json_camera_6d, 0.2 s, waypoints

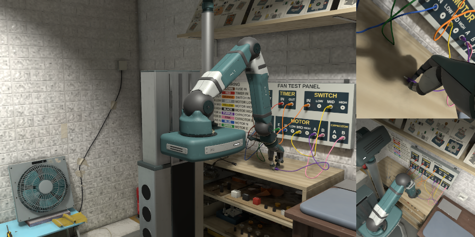R 464 233 1530, -1 99 16, 83 -9 56, 2, tips 15 34 123, 16 58 124, 7 44 66. Base. Camera 457, -1 -99 -14
{"arm": {"position": [0.464, 0.233, 1.530], "rotation": [-0.562, -0.138, 0.816, 0.827, -0.087, 0.555], "gripper": 0.002, "thumb": [0.015, 0.034, 0.123], "index": [0.016, 0.058, 0.124], "middle": [0.007, 0.044, 0.066]}, "base": [0.000, 0.000, 0.000]}

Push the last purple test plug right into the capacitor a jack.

{"arm": {"position": [0.471, 0.233, 1.538], "rotation": [-0.236, -0.415, 0.879, 0.970, -0.045, 0.239], "gripper": 0.000, "thumb": [0.015, 0.037, 0.123], "index": [0.016, 0.057, 0.124], "middle": [0.007, 0.045, 0.066]}, "base": [0.000, 0.000, 0.000]}
